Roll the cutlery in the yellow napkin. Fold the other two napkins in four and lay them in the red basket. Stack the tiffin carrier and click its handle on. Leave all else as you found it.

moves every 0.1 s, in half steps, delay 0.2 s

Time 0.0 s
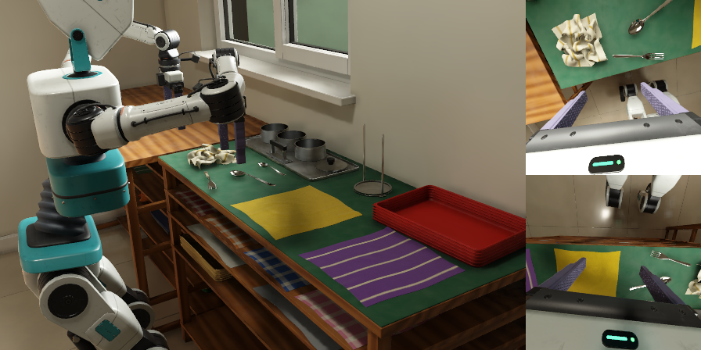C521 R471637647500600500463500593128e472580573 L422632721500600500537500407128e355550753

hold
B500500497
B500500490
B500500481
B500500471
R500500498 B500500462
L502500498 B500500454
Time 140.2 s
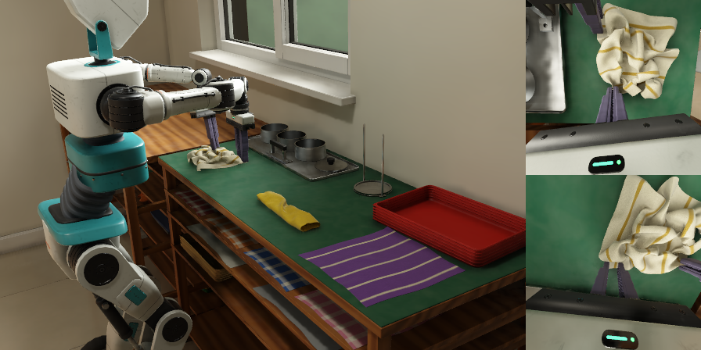C521 R473677750500600500452500588014e463600676 L447675779512598484420500440002e365601801

hold
R498510500500500500496
hold
hold
hold
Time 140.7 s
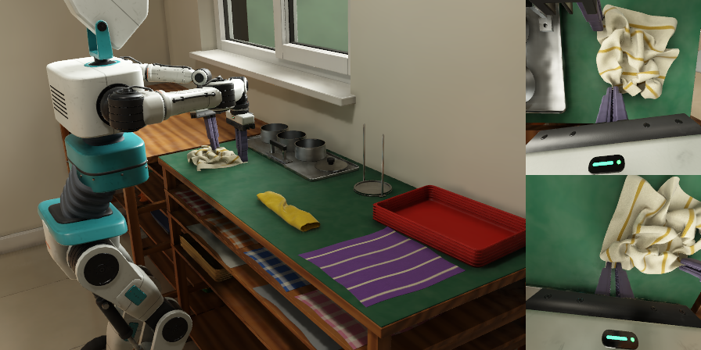C521 R473677750500600501452500588010e463600676 L447675779512598484420500440002e365601801

R500510500500500500497
hold
hold
hold
R500510500500500500495
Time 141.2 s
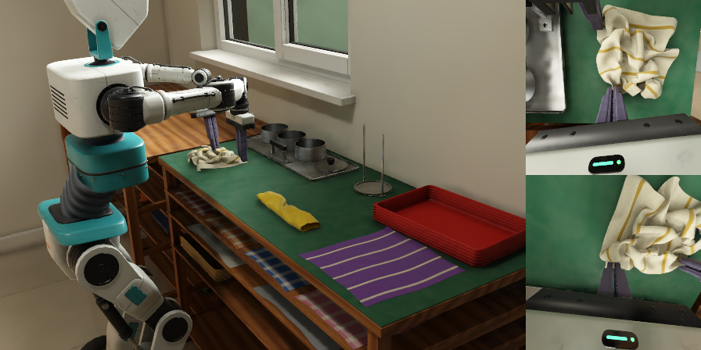C521 R473677750501600501452500588005e463600676 L447675779512598484420500440002e365601801

hold
hold
hold
hold
hold
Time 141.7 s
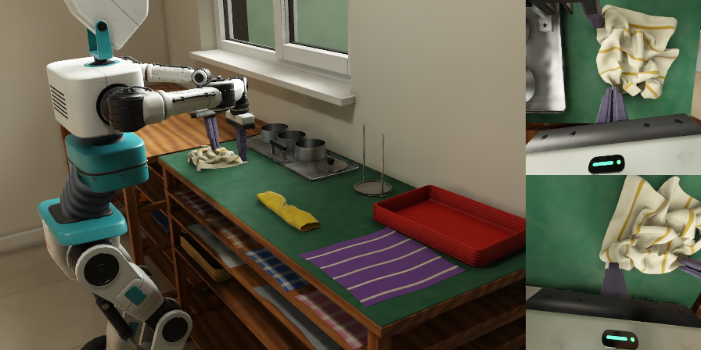C521 R473677750501600501452500588000e463600676 L447675779512598484420500440002e365601801

hold
hold
hold
hold
hold
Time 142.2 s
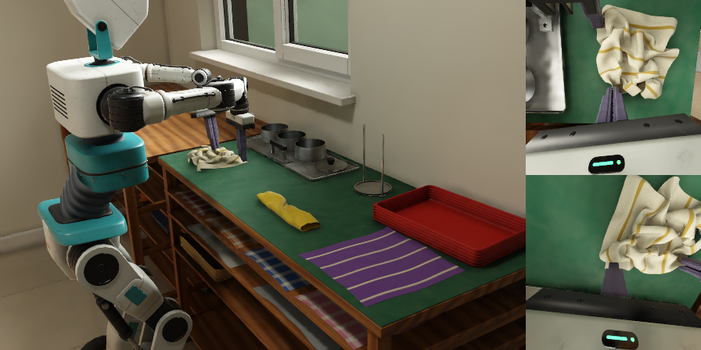C521 R473677750501600501452500588000e463600676 L447675779512598484420500440002e365601801

hold
hold
hold
L500496500500502500500
L500492502502504502500
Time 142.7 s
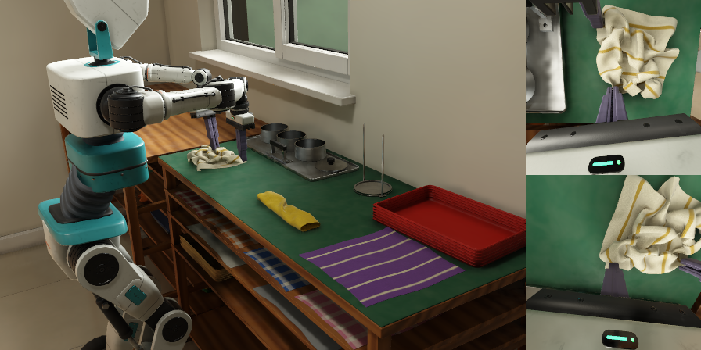C521 R473677750501600501452500588000e463600676 L447675779512598484420500440002e365601801

L501488504503506503500
L501486506505508503500
L500484508505508503500
L500484510505508503500
L501486513505508503500
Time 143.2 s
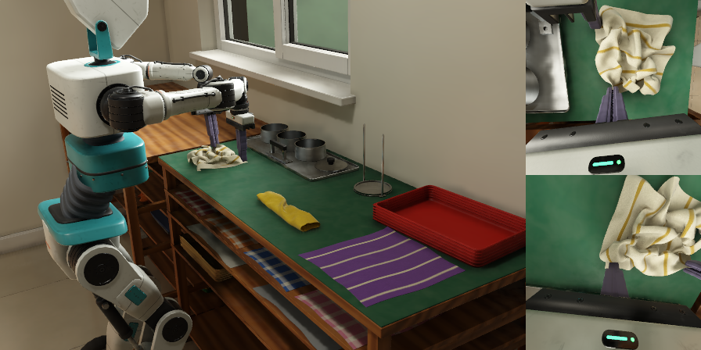C521 R473677750501600501452500588000e463600676 L447672780509599486417500444002e366600800

L501488515505508505500
L501490515507508506500
L501492515507508504500
L500494518504506501500
L500496520
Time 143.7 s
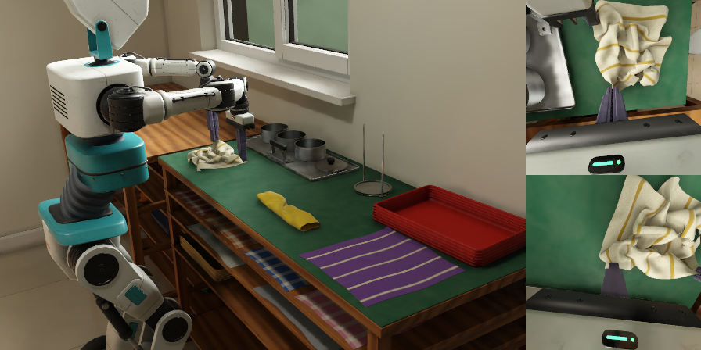C521 R473677750501600501452500588000e463600676 L447668784504599491413499451002e369598800

L501496525
L500498529
L500498529
L499500524
L500500518
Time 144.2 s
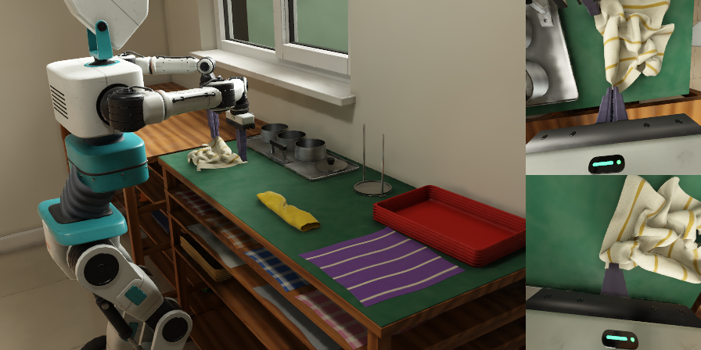C521 R473677750501600501452500588000e463600676 L447666790504600492412500452002e369597800

L501500513
hold
L502502502
hold
hold
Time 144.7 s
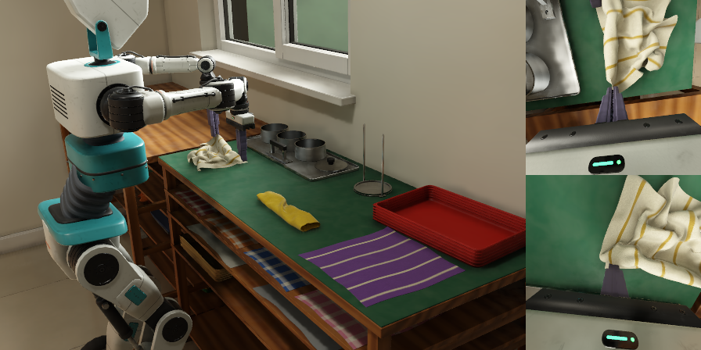C521 R473677750501600501452500588000e463600676 L446666794504600492412500452002e369597800

hold
hold
hold
hold
L502502500
